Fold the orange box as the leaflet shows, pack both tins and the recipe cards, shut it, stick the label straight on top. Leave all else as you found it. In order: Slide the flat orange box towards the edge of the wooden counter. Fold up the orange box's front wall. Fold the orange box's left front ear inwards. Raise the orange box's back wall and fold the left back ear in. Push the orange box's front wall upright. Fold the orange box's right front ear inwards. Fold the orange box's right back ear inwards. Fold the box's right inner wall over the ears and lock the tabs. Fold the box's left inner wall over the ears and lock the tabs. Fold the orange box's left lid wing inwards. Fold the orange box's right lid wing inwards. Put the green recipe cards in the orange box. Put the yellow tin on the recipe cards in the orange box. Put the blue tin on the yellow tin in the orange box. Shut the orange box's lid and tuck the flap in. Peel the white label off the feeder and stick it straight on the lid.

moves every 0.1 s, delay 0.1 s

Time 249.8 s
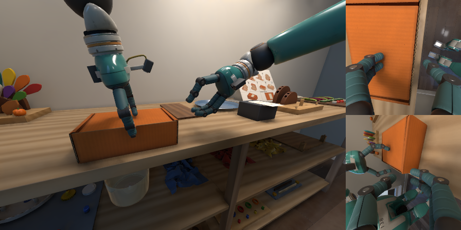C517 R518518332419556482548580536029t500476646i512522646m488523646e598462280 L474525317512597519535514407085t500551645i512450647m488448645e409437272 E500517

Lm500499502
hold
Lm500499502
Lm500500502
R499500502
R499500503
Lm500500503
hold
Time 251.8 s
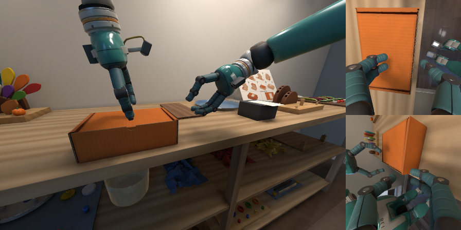C517 R518518332419556483548580536029t500476646i512522646m488523646e598462279 L474517317513598516535511407067t500543643i512460642m488459643e408434269 E500517

Li500499500m500499500
R502500501500501500500 L498500500499498500500t500497494i500507489m500507489
R506499501500504500500 L494499501497495498500t500490489i500511488m500512488
R512496502500508501500 L488496501495490496500t500489488i500510490m500511490
R519493503500512501500e521489485 L481494501493485494500t500492491i500503496m500503496
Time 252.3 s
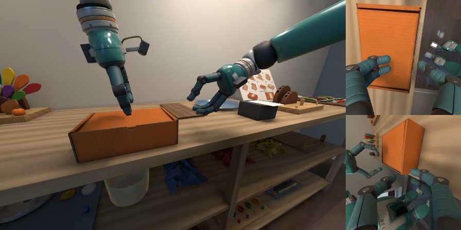C517 R521517333418556488550580533029t500476646i512522646m488523646e602461277 L471515317515598513543506410046t500533634i512470632m488470632e406434268 E500517

R523491504500515501500e524486481 L476493501492481492500t500496496i500502499m500502499
R525489505500517501500 L474493501491480491500t500498504i500505499m500505499
R526491505499518501500 L474493502490479492500t500508507i500503500m500504500
R526489506499518501500 L475492503491479493500t500497499i500505500m500505500
R526489506500517501500 L478493503493480495500t500492496i500505500m500505500
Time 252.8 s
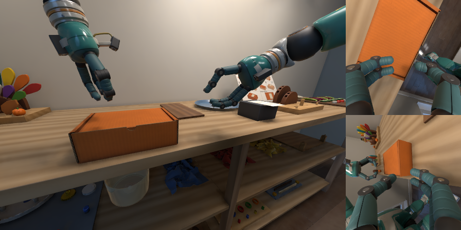C517 R534511337417554515556581516029t500476646i512522646m488523646e615454265 L458511318526596505573484434041t500533634i512474631m488475631e394437261 E500517

R526490505500517501500 L482494504496481499500t500494494i500505498m500505498
R526490505500518501500 L486494505498482502500t500497498i500503500m500502500e500492495
R525490505500517501500 L489494506499483505500t500497499e504489497
R525490505500517501500 L490495507500484506500t500497501i500500501m500500501e507489499
R525490506500518500500 L491495508501484506500t500496498i500504498m500505498
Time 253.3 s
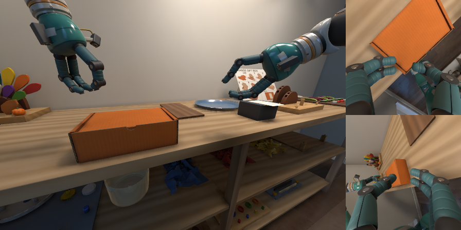C517 R549505340426552541556583497029t500476646i512522646m488523646e624448253 L450508321520598509592485463028t500524629i512479630m488478631e394433258 E500517

R523488506500516500500 L491494508501484506500t500490495i500509496m500510496
R519494504499513501500 L490497506500484507500t500499500i500499500m500499500
R513495503500509501500 L490496507500484506500t500502502m500496502
R507497502500505500500 L492495507500484506500
L493496505500487505500
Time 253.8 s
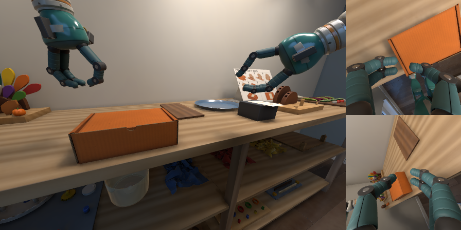C517 R558501343436552557554583485029t500476646i512522646m488523646e626443247 L444505325505599514600496493025t500521629i512479630m488480630e398429259 E500517

L495497504500491503500i500499501
L497499503500495502500
hold
hold
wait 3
R500500499
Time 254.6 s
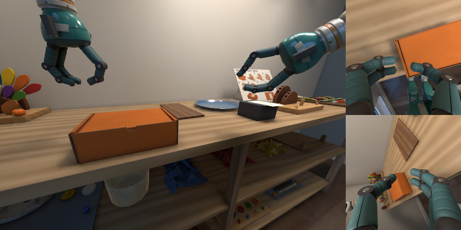C517 R558501343436552557554583485029t500476646i512522646m488523646e626443247 L443504326500599514600500502027t500522629i512478631m488479631e400428260 E500517

hold
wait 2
R500501500
hold
R499501501
R498501502500500501500
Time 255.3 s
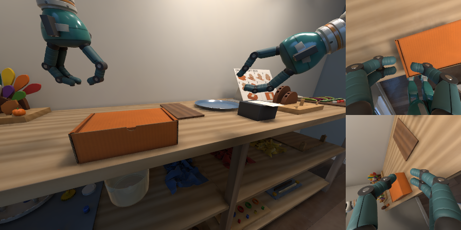C517 R558501342436552557554583485029t500476646i512522646m488523646e626443247 L443504326500599514600500502027t500522629i512478631m488479631e400428260 E500517

R497502504500500502500
R497502505501500502500
R496502505501500502500e502511504
R496503505501500503500e503515504
R497503506500501504500e503516504
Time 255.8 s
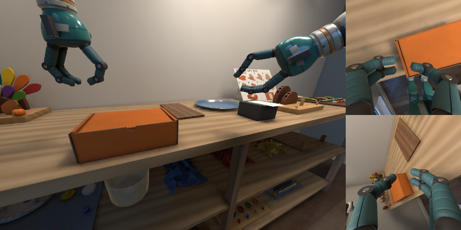C517 R556502345434549557551585485029t500476646i512522646m488523646e627448249 L443504326500599514600500502027t500522629i512478631m488479631e400428260 E500517

R498501507501501504500e503516503 L500499500
R500504508501501504500e504519503
R502503509501502505500e504521503
R504504509501503505500e505521500
R507502509502504506500e505523499
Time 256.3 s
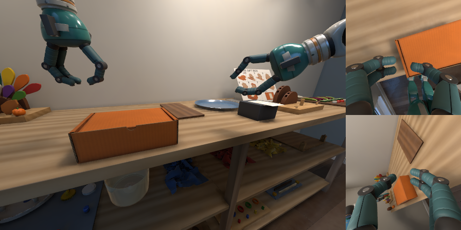C517 R556503349432543559543589485029t500476646i512522646m488523646e629458250 L443504326500599514600500502027t500522629i512478631m488479631e400428260 E500517

R510503508501504506500e506524497
R514503509501505506500e506525495
R517503509501506506500e506525493
R521502508502507506500e506524491 L500499500
R526505507501508506500e507524489
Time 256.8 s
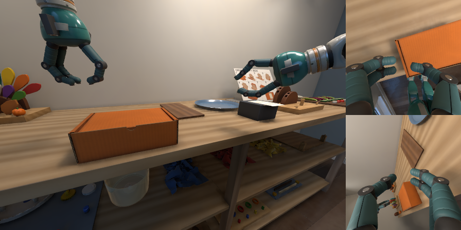C517 R563505354434534567531594484029t500476646i512522646m488523646e632472247 L443504326500599514600500501027t500522629i512478631m488479631e400428260 E500517

R530503506501508506500e507523488
R532503505501509506500e507522486
R535502504502509505500e506520485
R537503502502509504500e505518484
R538504500501509504500e505516483
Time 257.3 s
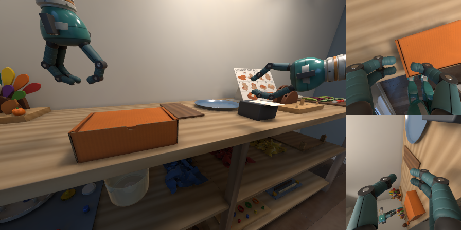C517 R582506357442526578519597482029t500476646i512522646m488523646e636483239 L443504326500599514600500502027t500522629i512478631m488479631e400427259 E500517

R537505498500509504500e505515483
R537505497500509503500e505513484
R535502497501509502500e504510484
R532502496501508502500
R529502495501507502500
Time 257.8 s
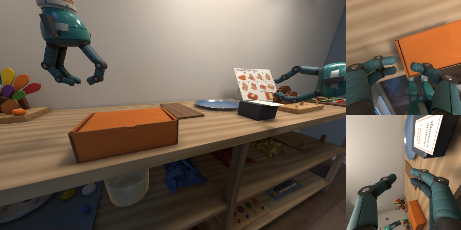C517 R602508356455522587510598480029t500476646i512522646m488523646e638489231 L443504326500599514600500502027t500522629i512478631m488479631e400428259 E500517

R525503495500506501500
R520501496500504501500e502506491
R515501497500503501500e501508493
R510502498
R505498499501501500500
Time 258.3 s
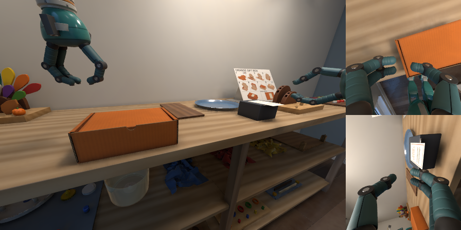C517 R614509354462521590506598480029t500476646i512522646m488523646e639491226 L443504326500599514600500502027t500522629i512478631m488479631e400427260 E500517

hold
hold
hold
R500504502
R502509505
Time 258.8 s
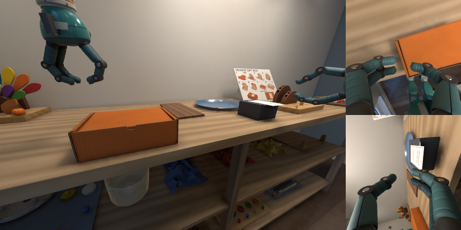C517 R615509354463521590506598480029t500476646i512522646m488523646e639492226 L443504326500599514600500502027t500522629i512478631m488479631e400427260 E500517

R504515509500499500500
R505519512500498500500
R504522512500498500500
R503521512
R501519511
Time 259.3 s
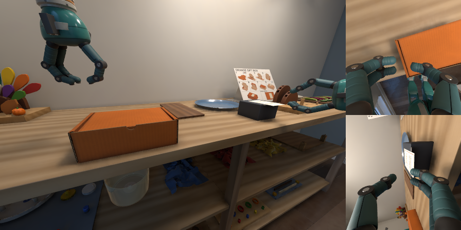C517 R617520360460521589506598480029t500476646i512522646m488523646e634503233 L443504326500599514600500502027t500522629i512478631m488479631e400427260 E500517

R498516510500500499500
R498512507
R499507504500500500500
hold
hold
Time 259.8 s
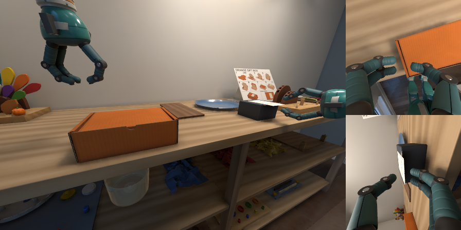C517 R616526363460521589507598480029t500476646i512522646m488523646e630507237 L443504326500599514600500501027t500522629i512478631m488479631e400427260 E500517

hold
R500500500
R500501501
R499501504
R497501507t500505500i500496500m500496500
R495501511
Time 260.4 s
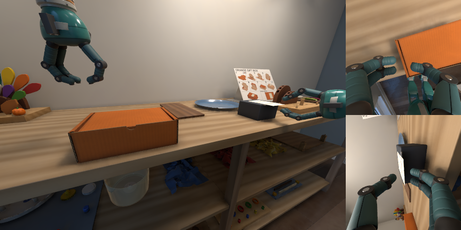C517 R615526364460521589507598480029t500476646i512522646m488523646e630507238 L443504326500599514600500502027t500522629i512478631m488479631e400427260 E500517

R494502514t500505500i500496500m500496500
R495502512t500505500i500496500m500496500
R497501507t500505500i500496500m500496500
Rt500505500i500496500m500496500
Rt500505500i500496500m500496500
